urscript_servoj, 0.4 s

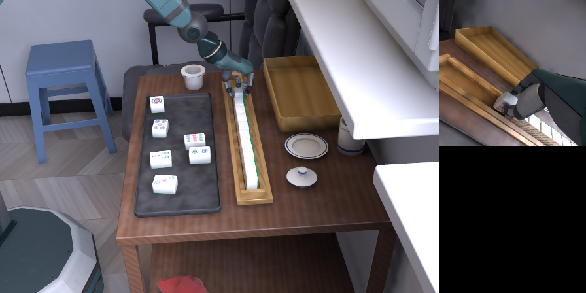R joints -18 80 62 1 7, 727 231 69, -2 7 -100, 98 21 0, 11, tips 15 28 125, 16 65 126, 7 44 66. Torso joints 734. Camera 930 -972 779, -17 79 -59, 98 19 -3
servoj([-0.3063, 1.3944, 1.0771, 0.0241, 0.1147])
rq_move(225)
set_thumb([0.015, 0.028, 0.125])
set_index([0.016, 0.065, 0.126])
set_middle([0.007, 0.044, 0.066])
set_torso([0.734])

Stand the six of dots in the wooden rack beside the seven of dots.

servoj([-0.3018, 1.4223, 1.0558, 0.0156, 0.1229])
rq_move(255)
set_thumb([0.016, 0.034, 0.123])
set_index([0.016, 0.059, 0.124])
